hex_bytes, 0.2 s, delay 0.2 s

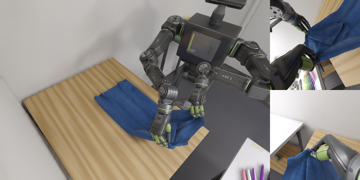R 181 685 322, 35 86 -37, -70 -1 -71, 1, tips 16 37 125, 22 53 127, 9 53 126, -13 48 123, -28 49 109. L 355 683 485, 35 86 -37, 72 1 69, 0, tips 16 -43 122, 22 -58 125, 5 -57 125, -12 -51 121, -28 -53 109. Base. Camera 875, 5 74 68, 100 -6 0

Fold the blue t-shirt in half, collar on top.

93580473A7F28D881AFFF8008008008008008008008008008008008008008008006CC80673B8087387FFFFF800800800800800800800800800800800800800800800800800800
